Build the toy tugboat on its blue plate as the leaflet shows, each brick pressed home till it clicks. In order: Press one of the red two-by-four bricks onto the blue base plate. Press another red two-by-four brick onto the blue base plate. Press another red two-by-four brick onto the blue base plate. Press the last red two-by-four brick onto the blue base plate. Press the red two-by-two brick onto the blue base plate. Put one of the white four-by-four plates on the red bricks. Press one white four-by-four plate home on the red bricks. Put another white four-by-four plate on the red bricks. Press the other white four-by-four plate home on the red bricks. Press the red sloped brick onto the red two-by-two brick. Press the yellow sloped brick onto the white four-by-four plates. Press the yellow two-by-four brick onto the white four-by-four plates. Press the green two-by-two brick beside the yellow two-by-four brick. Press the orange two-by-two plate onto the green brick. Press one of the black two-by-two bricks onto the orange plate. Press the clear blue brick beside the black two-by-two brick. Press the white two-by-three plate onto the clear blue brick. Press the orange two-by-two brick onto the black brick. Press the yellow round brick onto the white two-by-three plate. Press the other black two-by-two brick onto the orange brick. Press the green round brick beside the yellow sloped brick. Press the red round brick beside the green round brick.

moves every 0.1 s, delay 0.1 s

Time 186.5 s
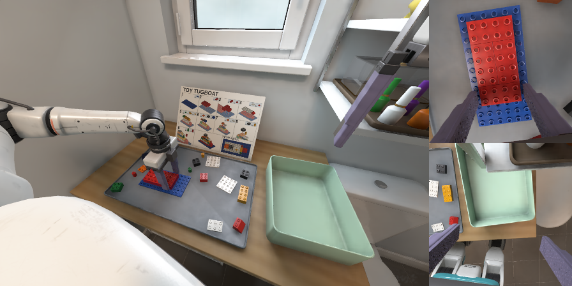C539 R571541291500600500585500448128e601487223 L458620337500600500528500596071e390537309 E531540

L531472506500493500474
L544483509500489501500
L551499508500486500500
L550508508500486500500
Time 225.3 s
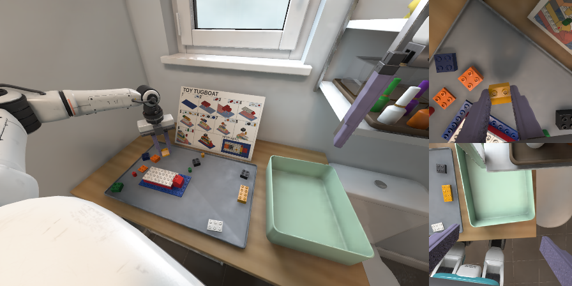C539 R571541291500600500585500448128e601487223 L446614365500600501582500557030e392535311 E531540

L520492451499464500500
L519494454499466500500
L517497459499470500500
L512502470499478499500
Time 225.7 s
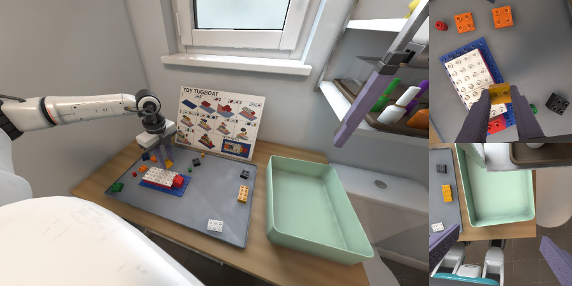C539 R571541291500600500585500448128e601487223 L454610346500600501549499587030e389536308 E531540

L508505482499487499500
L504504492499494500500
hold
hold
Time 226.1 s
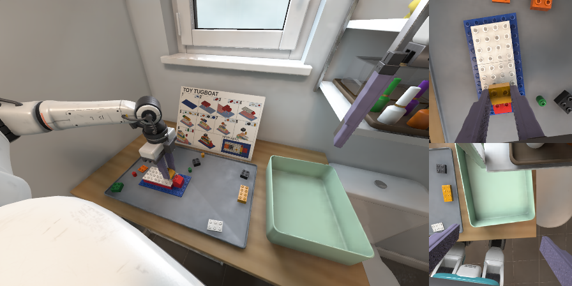C539 R571541291500600500585500448128e601487223 L457612337500600501527500596030e389536308 E531540

hold
L500502500
L499505499
L499508499500501500500
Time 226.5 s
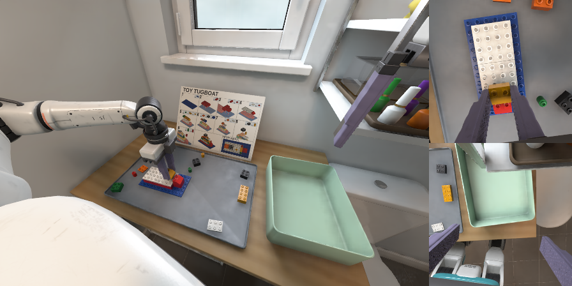C539 R571541291500600500585500448128e601487223 L457613337500600500527500596030e389536308 E531540

L500509500
L501507500
L501505500
L500504500
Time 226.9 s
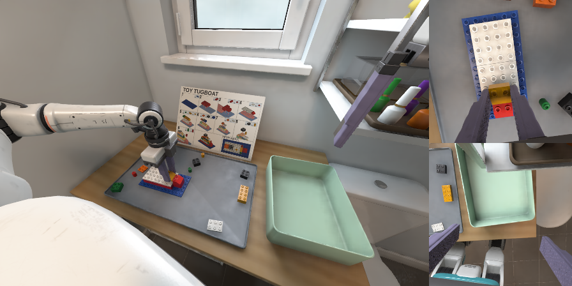C539 R571541291500600500585500448128e601487223 L457616337500600500528500596030e389537308 E531540

L500503500
L500502500
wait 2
L500505500
L500507500
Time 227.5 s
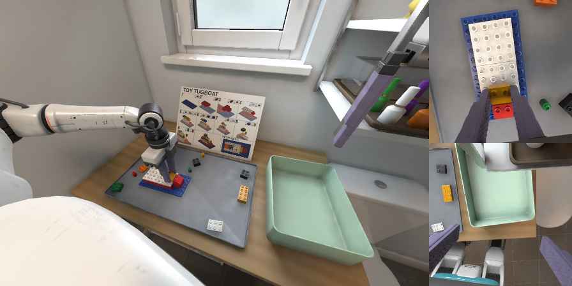C539 R571541291500600500585500448128e601487223 L457616337500600500528500596030e389537308 E531540

L500507500
hold
hold
L500502500
L500501500499500500510
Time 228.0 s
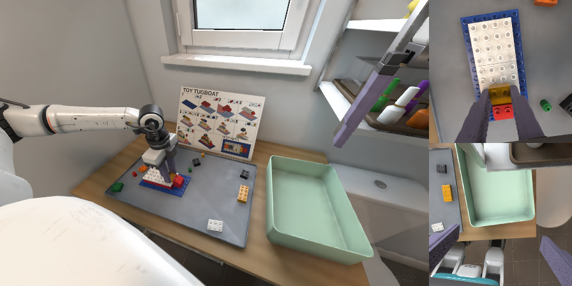C539 R571541291500600500585500448128e601487223 L457617337500600501528500596030e389537309 E531540

L500500500499500500509
hold
L500500500500500500500
hold
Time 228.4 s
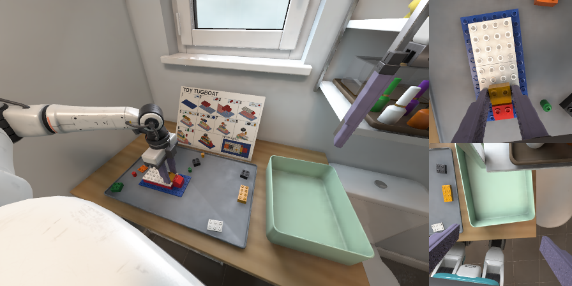C539 R571541291500600500585500448128e601487223 L457617337500600500528500596039e389537308 E531540

hold
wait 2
L501490500
L504478499500499500500
L516469497500494500500
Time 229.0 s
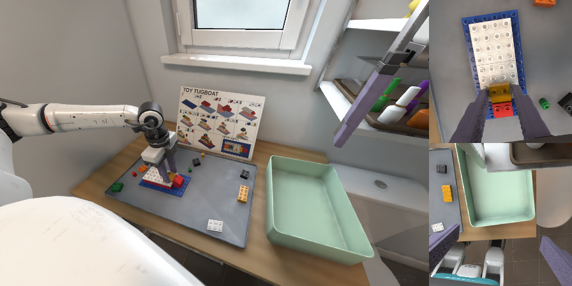C539 R571541291500600500585500448128e601487223 L458612337500600500528500596039e389536308 E531540

L531467494500487500506e520484519
L545479492500477500500e534481529
L553495490500468500500e545481533
L556506489499464500500
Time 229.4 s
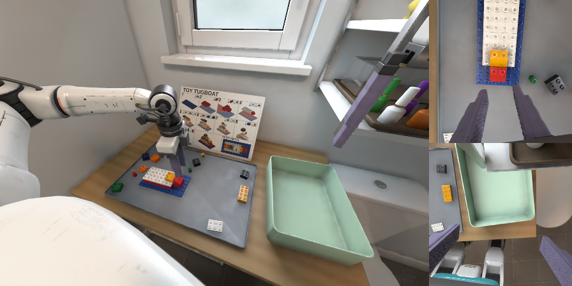C539 R571541291500600500585500448128e601488223 L473604334500600500502500600039e397531316 E531540

L556510489500462499500
L557512489500462499500
L557512489500463499500
L556512489500463499500
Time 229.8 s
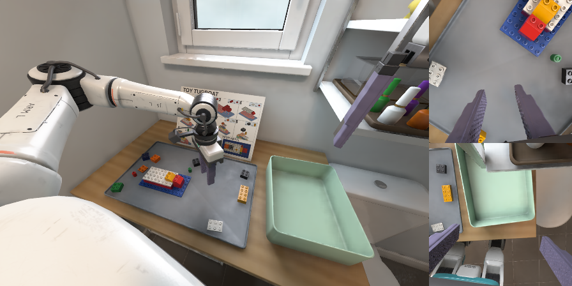C539 R571541291500600500585500448128e601487223 L498608330499600500449500586045e421527329 E531540

L555512490500463499500e557499509
L552512490501465499500
L547513491501469499500
L533513494500477499500
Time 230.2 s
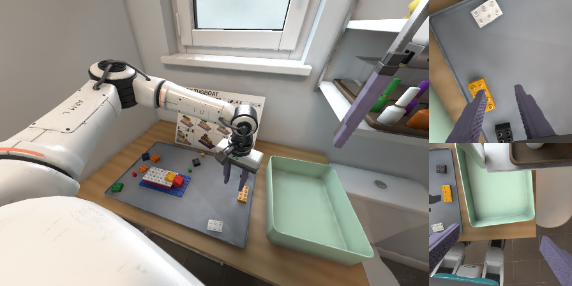C539 R571541291500600500585500448128e601487223 L521613325499600500412499548045e446526333 E531540

L519511497500487499500
L508507499500494499500
hold
hold
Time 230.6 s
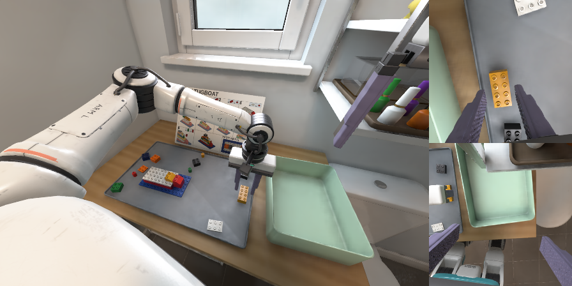C539 R571541291500600500585500448128e601488223 L528617324499600499405500531045e457529333 E531540

hold
L500501501500500500492
L500503501
L499506501
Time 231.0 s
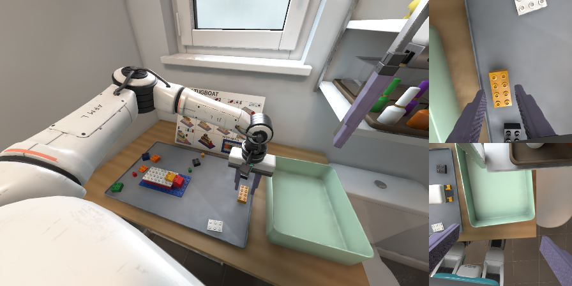C539 R571541291500600500585500448128e601488223 L528618324500600499405500531045e457530333 E531540

L499509501
L500513501
L500515500
L500513500
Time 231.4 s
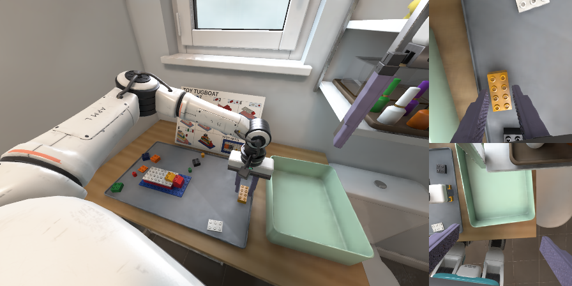C539 R571541291500600500585500448128e601488223 L528623324500600499405500531037e457532333 E531540

L500509500
hold
L500501500
L500500500501501499481
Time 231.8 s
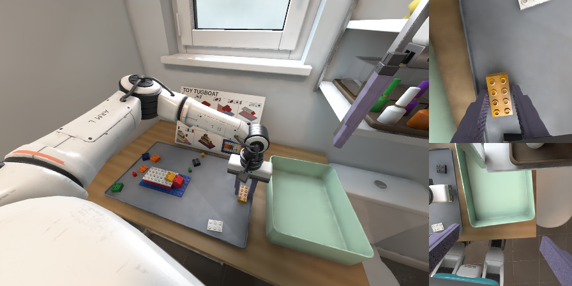C539 R571541291500600500585500448128e601488223 L528625324500600500405500531037e458534333 E531540

hold
L500500500500500500500
hold
hold
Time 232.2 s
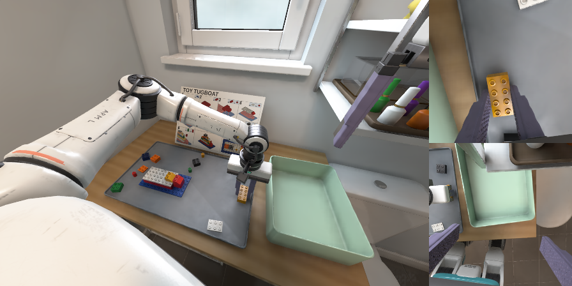C539 R571541291500600500585500448128e601488223 L528625324500600500405500532030e457534333 E531540

hold
L495491501500501500500
L486482502500504500500
L469478506500514500500
L452479510500526500500
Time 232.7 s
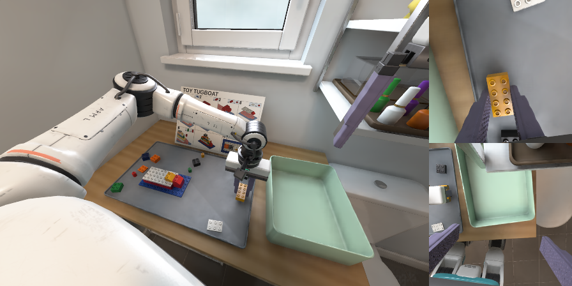C539 R571541291500600500585500448128e601488223 L525621324500600500406500534030e454531333 E531540

L442483512499531501500e440490495
L438486513499532501500e438493489
L438487513500533501500
L438488512500533501500
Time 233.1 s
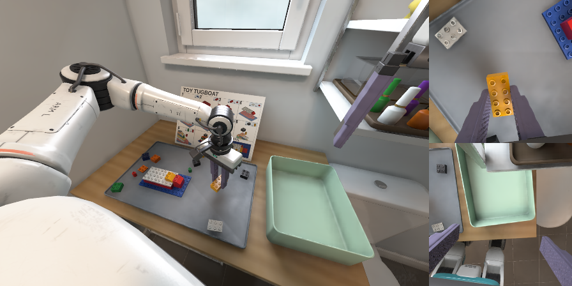C539 R571541291500600500585500448128e601488223 L502613329501600500429501570030e429527331 E531540

L438488512500533501500
L438488513500533501500
L438488513500533501500
L438490513500533502500
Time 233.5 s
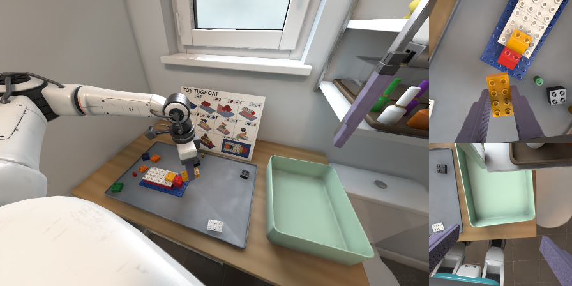C539 R571541291500600500585500448128e601488223 L472607335501600500478500597030e396532314 E531540

L441496512500531502500
L447503511500528501500
L464511508500520501500
L483515504500512501500
